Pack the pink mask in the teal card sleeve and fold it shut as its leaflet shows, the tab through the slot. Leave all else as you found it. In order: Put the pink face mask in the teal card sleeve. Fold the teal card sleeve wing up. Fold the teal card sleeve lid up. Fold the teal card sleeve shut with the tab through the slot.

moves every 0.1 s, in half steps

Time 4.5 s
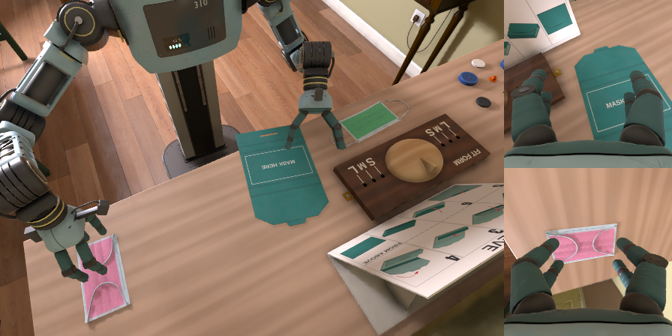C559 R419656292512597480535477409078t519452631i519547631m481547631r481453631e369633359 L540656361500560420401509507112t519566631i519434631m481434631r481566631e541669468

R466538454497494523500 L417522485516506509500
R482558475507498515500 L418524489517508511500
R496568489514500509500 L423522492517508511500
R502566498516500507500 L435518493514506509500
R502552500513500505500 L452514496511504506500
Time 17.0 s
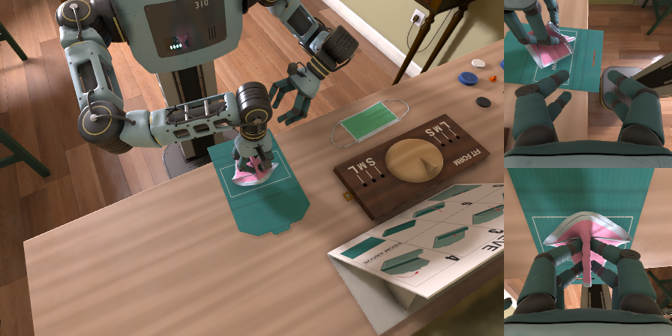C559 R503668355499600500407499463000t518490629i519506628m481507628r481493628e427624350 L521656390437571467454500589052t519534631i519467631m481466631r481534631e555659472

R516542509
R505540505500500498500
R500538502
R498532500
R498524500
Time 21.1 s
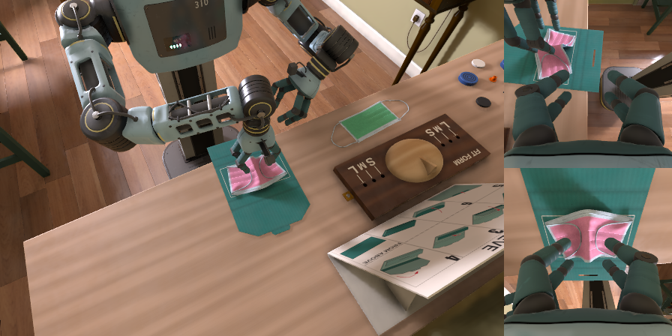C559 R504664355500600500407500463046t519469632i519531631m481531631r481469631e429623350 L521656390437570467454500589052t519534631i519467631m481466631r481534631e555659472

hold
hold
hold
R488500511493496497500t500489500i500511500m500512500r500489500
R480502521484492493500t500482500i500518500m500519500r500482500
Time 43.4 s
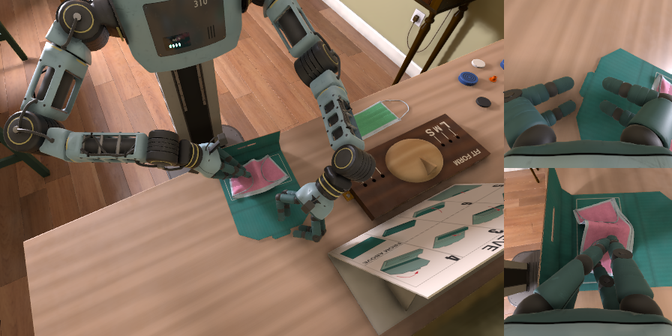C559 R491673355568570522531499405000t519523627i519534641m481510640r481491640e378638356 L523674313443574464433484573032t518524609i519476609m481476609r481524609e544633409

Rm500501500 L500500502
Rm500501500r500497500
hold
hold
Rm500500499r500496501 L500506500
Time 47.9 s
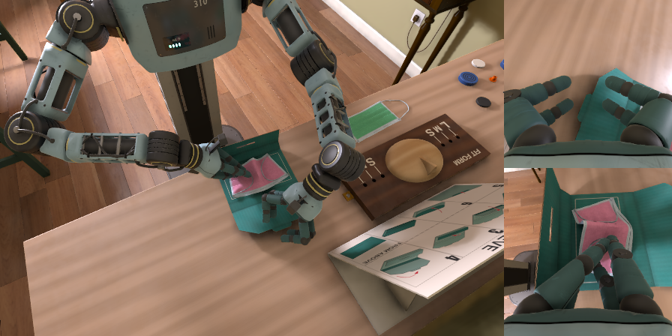C559 R491673356568570523532500405000t519523627i519534641m481510639r481490640e379639356 L515667309444574463433485572040t518528612i519472612m481472613r481528613e541630406

Rm500505501r500501499 L485540495515498505500
Rr500499500 L488536492513498505500
Rm500502500 L491530494511498504500
Rm500504501r500501500 L492524502509498504500t500498499i500503499m500502499r500498499
Rm500505501r500501500 L494518511511500504500t500493497i500510496m500510496r500490496
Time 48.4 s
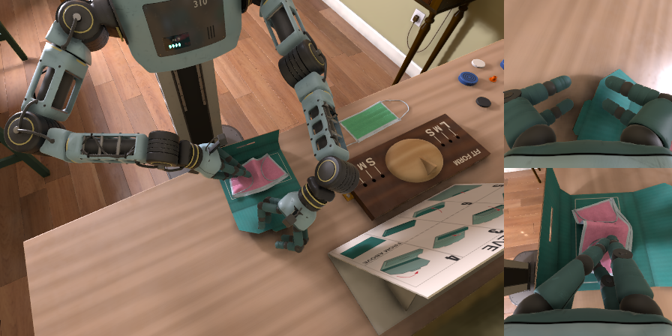C559 R491673356568570523532500405000t519523627i519534641m481510639r481489640e379639356 L512674308441575469433476570038t518527612i519473612m481472612r481528612e533626401

Rm500503501 L495514515t500497497i500503497m500503497r500497497
Rm500505501 L497510517504500501500t500498498
L499508515493500497500t500499499i500500499m500501499r500499499
L502504510482500494500
L504506507476500491500t500499499i500503499m500504499r500496499e552546544
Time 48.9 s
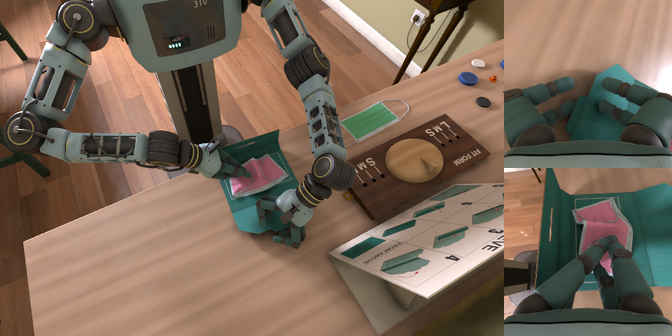C559 R491673356568570523532500405000t519523627i519534641m481510640r481489640e379639356 L512675311443575467432479571030t518523609i519477609m481477610r481523609e537632404

L503506504473500489500t500495497i500509496m500509496r500491496
L502510502471500490500t500498499i500503499m500503499r500497499
Rm500506501r500501500 L502512500469500488500t500494497i500508496m500509495r500491495
L502514502467500489500t500493496i500510494m500512492r500488493
L502514502469500488500t500491495i500512492m500515489r500486491
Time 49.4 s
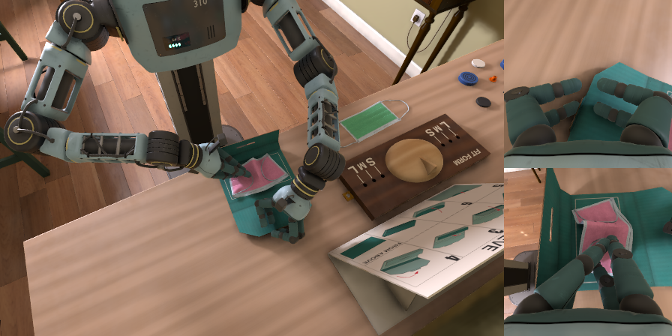C559 R491673356568570523532500405000t519523627i519534641m481510640r481489640e379638356 L512677311449571451431500573013t518517607i519487604m481484607r481513604e545639413

L503512504469500488500t500494496i500507495m500511491r500491495
Rr500501500 L501508506467500489500t500497497i500501500m500507495r500498500
L500504510469500488500t500496499i500501503m500505500r500499503
L499500513474500491500t500498500i500499505m500503502r500502505
Rm500507501r500499500 L498500511487500495500t500497499i500501502m500505499r500500503
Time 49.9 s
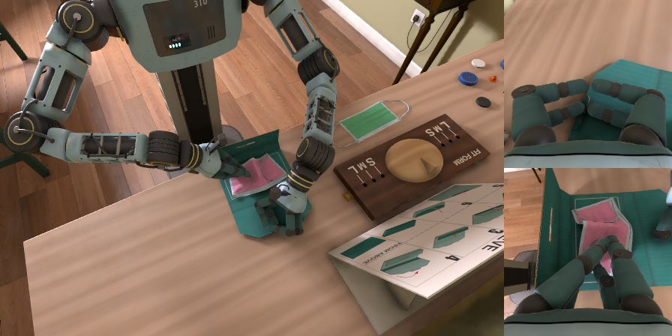C559 R491673356568570523532500405000t519523627i519534641m481509639r481489640e379638356 L512678312454563438433521571004t518511606i519491605m481488607r481507603e549646421

Rr499500500 L498500509500500500500r500500502
L498502509513500505500t500501503i500496504m500500501r500506505
L499502506525500511500r500507506
Rr500499500 L499496504518500508500t500505503i500492504m500497500r500510505
Rm500506501 L498488500498498500500r500510504
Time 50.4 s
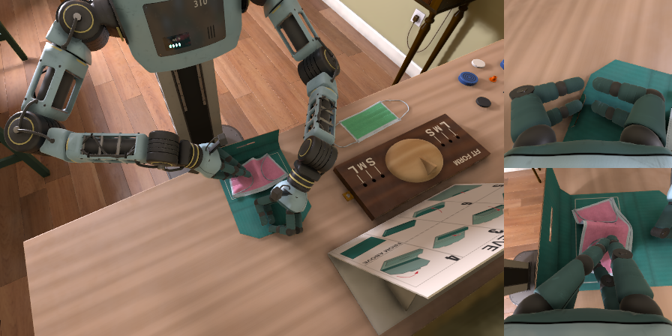C559 R491673356568570523532500405000t519523627i519534641m481510639r481490640e379638356 L512677313451566443432512573011t518514609i519487609m481484610r481514609e549645420

Rr500499500 L499480494487498495500t500509501i500490501m500492499r500511502
Rr500500499 L500472490487500495500m500492499r500507500
Rm500505501r500501500 L501466485498500498500t500510501i500490501m500488499r500508500
Rm500504501 L502466481509500504500m500494500r500505500
Rr500502499 L501472485516500507500t500504501m500497501
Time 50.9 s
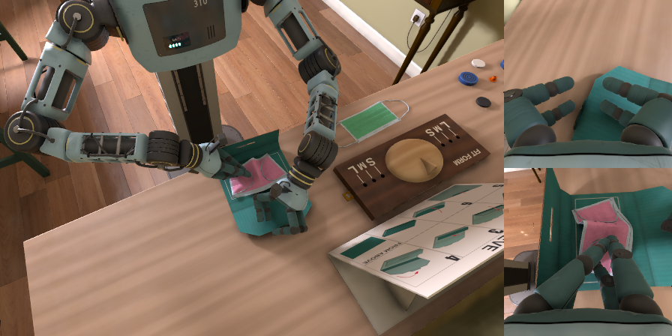C559 R491673356568570523532500405000t519523627i519534641m481510639r481490640e379638356 L512671310453565441432516572034t518525610i519475610m481475609r481525610e550643419

Rm500505501r500501500 L500482490m500499501
Rm500506501r500499500
Rr500501500
hold
Rr500501499
L504502501502500500500i500501500
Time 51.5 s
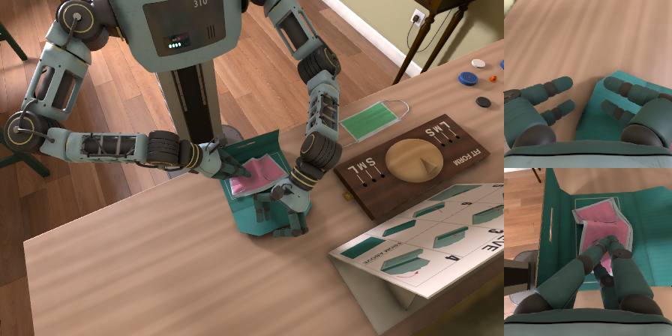C559 R491673356568570523532500405000t519523627i519534641m481510639r481490640e379638356 L512670310451567444432511572035t518526610i519474610m481474610r481526610e548641416

L515506503509498502500t500497499i500505498m500505498r500495498
Rr500502499 L528510506518496506500t500498499i500501499m500501499r500498499
L541514510527496511500t500496498i500506497m500506497r500494497
Rr500504499 L548516512531496512500t500500499i500499500m500499500r500501500
L548520514532496514500
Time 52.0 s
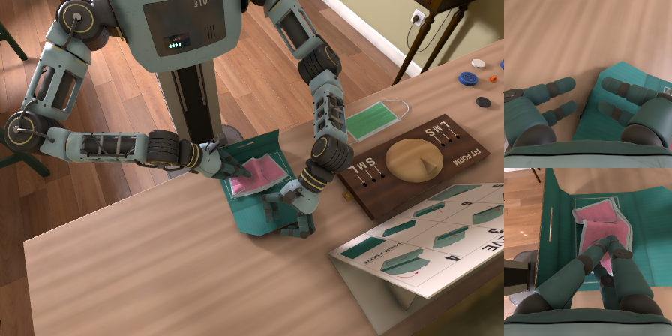C559 R491673356568570522532500405000t519523627i519534641m481510639r481489639e379638356 L517672311449571451430499572028t518523609i519478608m481478608r481522608e548639414

L544524515529496512500
L534528515524496509500
L521528514517498505500
Rr500505500 L508524519511500502500
Rm500507501 L497516525
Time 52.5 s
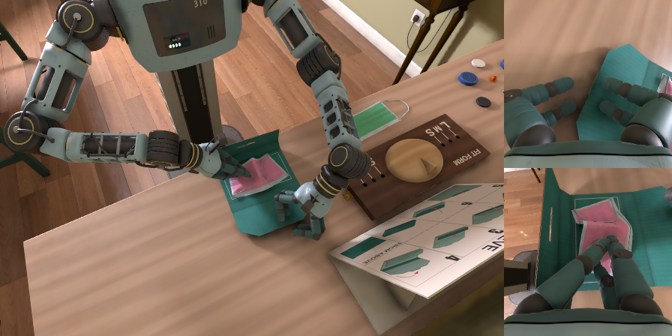C559 R491673356568570522532500405000t519523627i519534641m481510639r481489639e379638356 L523677315445575462429483569032t518524609i519476609m481476609r481524609e547636412

Rr500507499 L492506528
Rr500503499 L490496529
Rr500505499 L492488522
Rm500507502r500503499 L494478518e522498516
Rr500502500 L495468513498504500500m500501499
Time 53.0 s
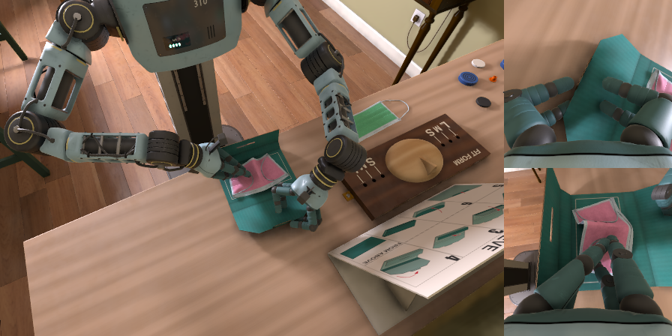C559 R491673356568570523532500405000t519523627i519534641m481511639r481490640e379639356 L522676320446575463429483569032t518524609i519476609m481475609r481524609e551639417

Rm500506501r500501500 L495460513496508501500m500501500
Rr500501500 L494454520494514501500
L492450530495520503500
Rr500501500 L493452542495524503500
Rm500505501r499500500 L492456551497528505500
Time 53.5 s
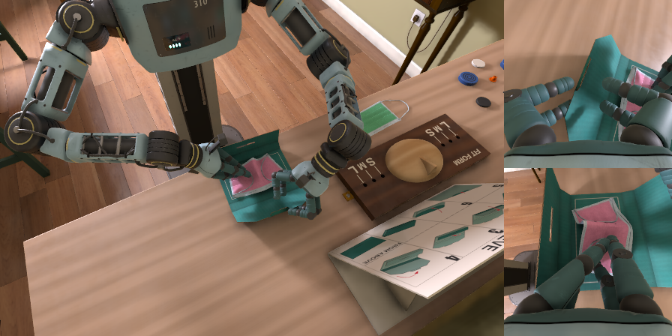C559 R491673356568570523532500405000t519523627i519534641m481510639r481490640e379639356 L520667325441573466437485576032t518524609i519476609m481475610r481524609e555638420

Rm500506501 L496466556499530506500
L498476560504530507500t500499500r500499500
L506492558508530509500t500497499i500504498m500505498r500495498
Rr500499500 L514506554508530511500t500494497i500510495m500510495r500490495
Rr500499500 L521524543501528504500t500490494i500516491m500516490r500485491
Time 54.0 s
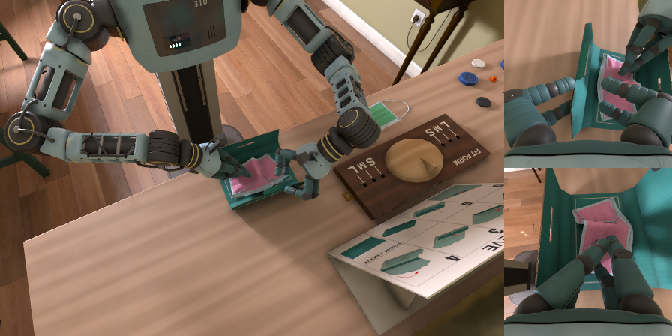C559 R491673356568570523532500405000t519523627i519534641m481510639r481490640e379639356 L520662337432571480455481587026t518521608i519479608m481478609r481520608e558638423

L523536532489522498500t500491494i500515491m500516490r500486491
L523540520485514495500t500492494i500511493m500513492r500489493
Rr500499499 L519540510485508495500t500495495i500504498m500506497r500495498
Rr500501499 L513534501487502497500t500496495i500502499m500502499
L505526497489500496500t500498496i500499501m500499501r500501501
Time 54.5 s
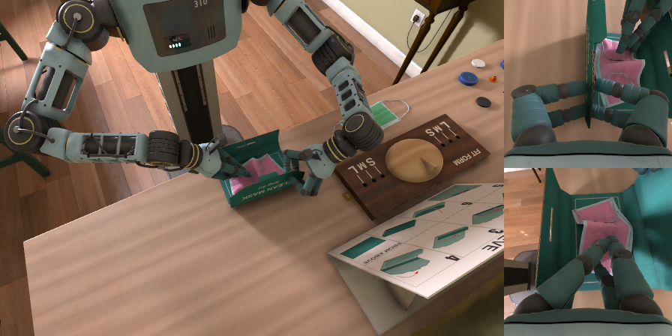C559 R491673356568570523532500405000t519523627i519534641m481510639r481489639e379639356 L524670341431570481464489593005t518514606i519493601m481492601r481507601e559641427

Rm500505501r500499500 L503516495491500496500t500489494i500508498m500508498r500492498
Rm500504501r500498500 L503510493493500497500t500488493i500509496m500509496r500491496
L503506495495500497500t500489493i500510495m500510495r500490495
Rm500503501 Lt500494496i500508496m500508496r500490495
Rm500502501r500503500 Lt500498499i500505499m500504499r500494498
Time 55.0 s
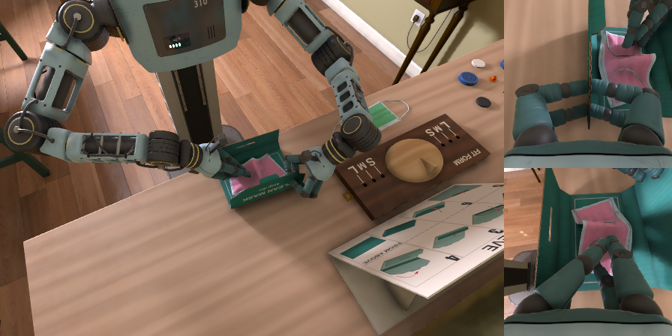C559 R491673356568570522532500405000t519523627i519534641m481509639r481488639e379639356 L525672341433571478464494593000t519507604i519495602m481494602r481506603e559642428

Rm500501500r500504500 Lt500498500r500494498
Rm500502500 Lt500494496i500509493m500509493r500489492
Rm500503500 Lt500493495i500510492m500510492r500488491
Lt500493494m500510491r500488490
Rr500505499
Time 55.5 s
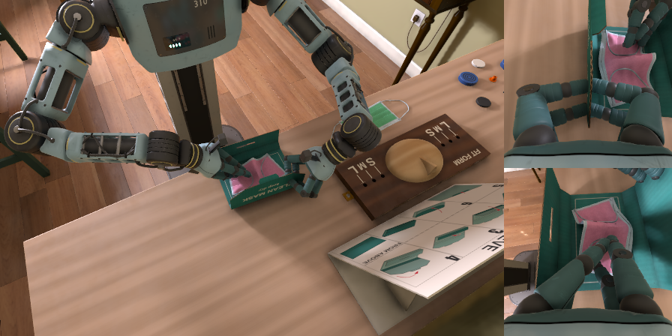C559 R491673356568570523532500405000t519523627i519534641m481511639r481490639e379639356 L525672341433571478464495593000t519507605i519495603m481494603r481506604e559642428

hold
Lt500494495i500510492
Rm500501501r500504499
hold
Rm500498500
hold
Rm500498499r500505499 L498500500496500501500
Rm499500500 L497496505491500498500
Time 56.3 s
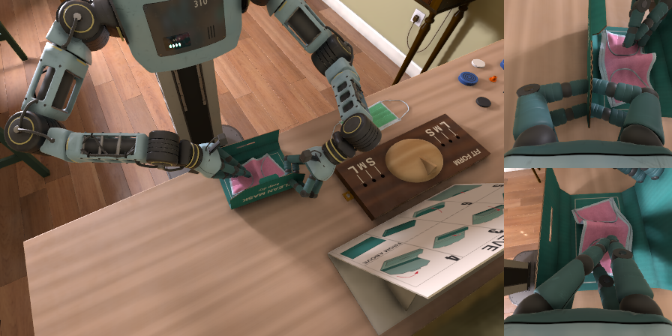C559 R491673356568570523532500405000t519523627i519534641m481509640r481489640e379639356 L525672341433571478464495593000t519507605i519495603m481494603r481506604e559642429

Rm500499500r500506499 L494492509485500495500
L493488514478500492500
L492490518474500491500
Rm500501500 L490490521473500489500
Rm500502500 L490492522473500489500e521506553
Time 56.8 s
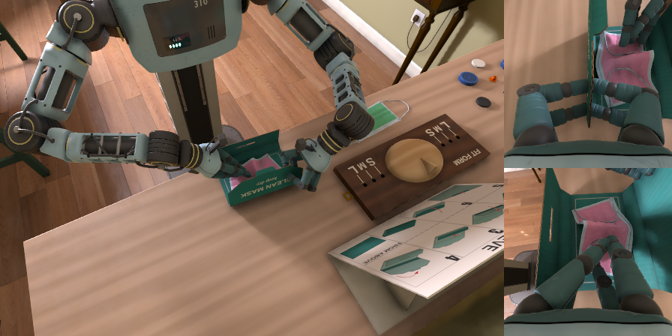C559 R491673356567570523532500405000t519523627i519534641m481509640r481490640e379639356 L524670343437570467463511592000t519507606i519496603m481494603r481506604e563644437

Rr500505499 L488494523473502489500
L490498522471502490500
Rm500502500r500504499 L490498522471502490500
Rm500503500r500503499 L490500521473500489500
L492502518476500491500
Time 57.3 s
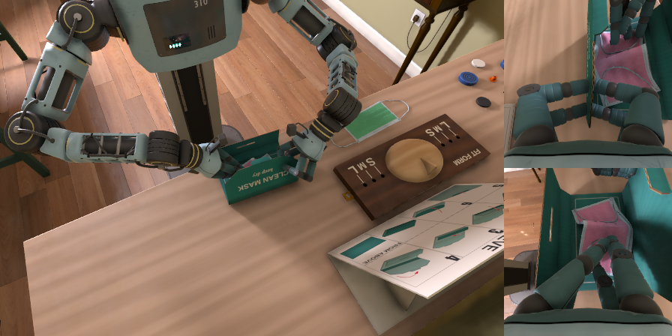C559 R491673356567570523532500405000t519523627i519534641m481509640r481489640e379639356 L522669347442567453466532588000t519507606i519496603m481494604r481505604e566645447

Rm500502500r500504499 L494502511478500492500
Rr500505499 L496502503480500494500
Rm500500501 L499502496480500492500t500494496i500510491m500511490
L502502491480500492500
L504504489480500492500
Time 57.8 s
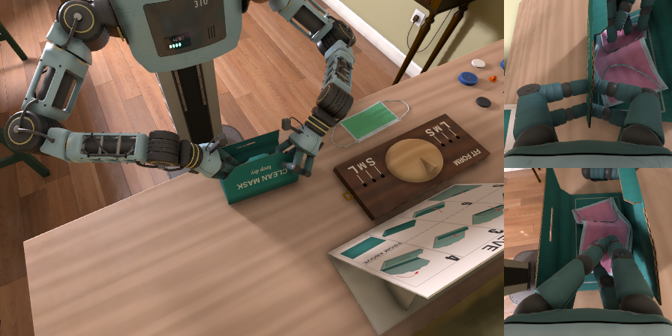C559 R491673356567570523532500405000t519523627i519534641m481510640r481490640e379639356 L522670348446562443468547582000t519507606i519496603m481494603r481506604e566646453

Rm500502500 L503506487482500492500
L505510487482500494500
Rm500503500 L505512487485500495500
L504512489489500494500
L504512489491500496500
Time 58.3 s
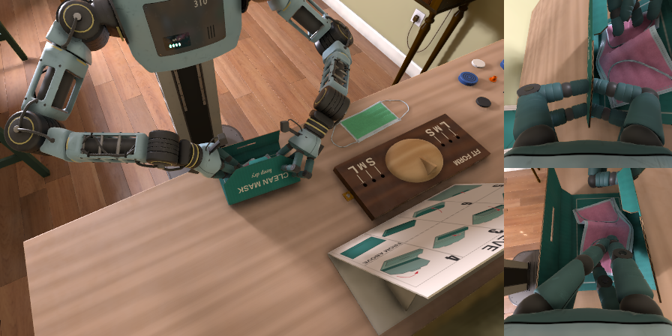C559 R491673356568570522532500405000t519523627i519534641m481510640r481491639e379639356 L523671346449558436471558576000t519507606i519496603m481494603r481506604e566648455

Rm500503501r500503499 L502510491498500498500t500497498i500505496m500506496r500494495
L503508493507500503500t500500501i500500501m500500499r500500499
Rr500502499 L501502496520500508500t500502500i500498500m500498500r500502500
L500500498531500512500t500503500i500497500m500497500r500503500
Rm500504501 L502496500538500515500t500501499i500499499m500499499r500501500
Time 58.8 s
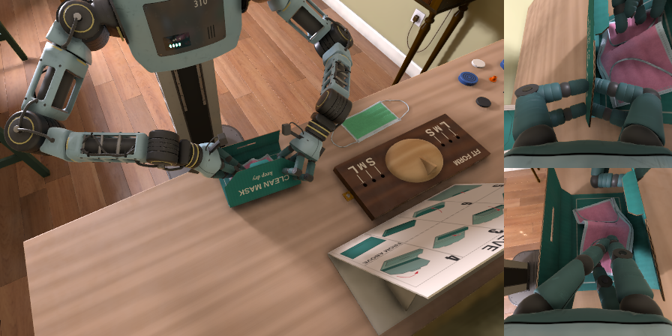C559 R491673356568570522532499405000t519523627i519534641m481510640r481490639e379639356 L523672345447560440469552580000t519509607i519494604m481492604r481507604e565648452

Rr500504499 L504494501535500513500t500503500i500497500m500498500r500503500
Rr500505499 L507490503531500512500t500505502i500493503m500494503r500506503
L509490502527500511500t500506502i500492504m500491505r500507504
Rm500505501 L515488505529500510500t500507502i500490504m500489505r500509504
Rm500503500r500504499 L526484509531500512500i500493503m500493503
